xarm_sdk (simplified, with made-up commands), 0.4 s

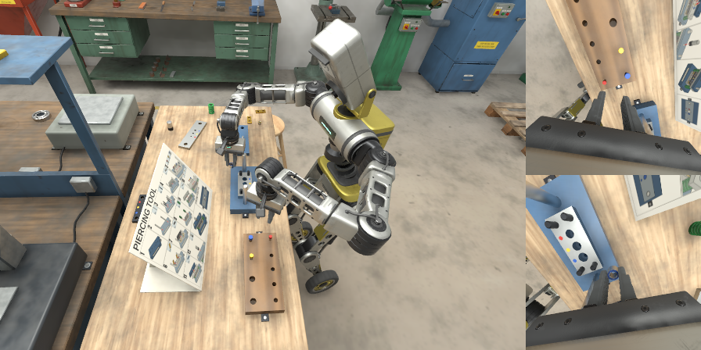R 445 -118 108, -1 0 -100, 91 -41 0, 18. L 419 219 176, 0 1 -100, 70 -71 0, 29. Base. Camera 631 694 921, -26 -64 -73, -95 32 5
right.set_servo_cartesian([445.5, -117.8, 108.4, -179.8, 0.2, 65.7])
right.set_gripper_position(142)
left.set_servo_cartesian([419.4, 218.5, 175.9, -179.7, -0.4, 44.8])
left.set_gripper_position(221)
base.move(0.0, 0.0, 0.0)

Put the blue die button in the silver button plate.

right.set_servo_cartesian([403.4, -70.2, 95.7, -180.2, 0.1, 74.4])
right.set_gripper_position(2)
left.set_servo_cartesian([419.1, 218.6, 176.0, -179.8, -0.3, 44.8])
